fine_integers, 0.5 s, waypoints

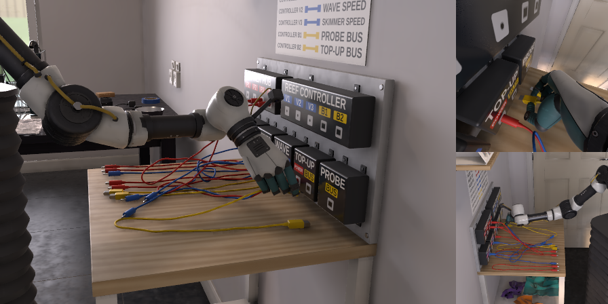R 472 -629 49, 42 -23 -88, -48 -88 1, 5, tips 17 33 107, 18 59 109, 7 46 62, -10 44 55, -22 42 50. Base. Camera -252 -1156 373, 69 68 -26, 70 -71 1
47194,-62905,4932,28385,-7161,7182,475,1738,3256,10693,1819,5886,10929,655,4576,6177,-991,4352,5527,-2184,4234,5021,0,0,0

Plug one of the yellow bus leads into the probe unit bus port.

47113,-62996,4555,27877,-9631,7322,0,1853,4337,10169,2050,4654,10233,661,4524,6211,-1031,4348,5541,-2163,4183,5064,-4,2,0
